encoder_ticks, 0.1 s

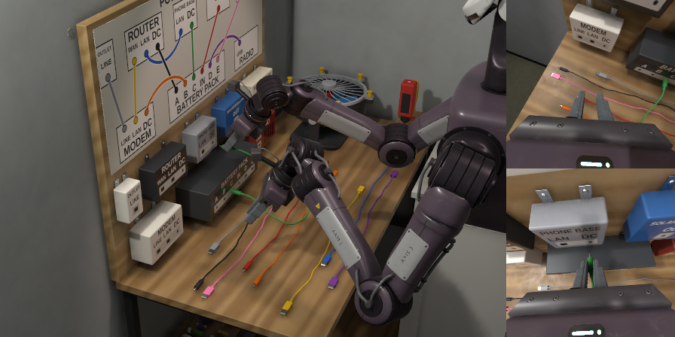R joints 45 -3 -19 77 -27 -87 46, 702 -56 194, 57 1 -82, 2 -100 0, 10. L joints 17 15 -24 117 -16 -100 58, 541 146 145, 55 17 -82, 31 -95 0, 21. Torso joints 711. Base. Camera -75 1396 1085, 38 -78 -50, -90 -43 -1
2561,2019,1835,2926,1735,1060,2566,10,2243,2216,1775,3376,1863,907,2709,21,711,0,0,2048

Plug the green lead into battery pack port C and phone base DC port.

2570,2018,1837,2913,1736,1065,2563,0,2243,2216,1775,3376,1863,907,2709,21,711,0,0,2048
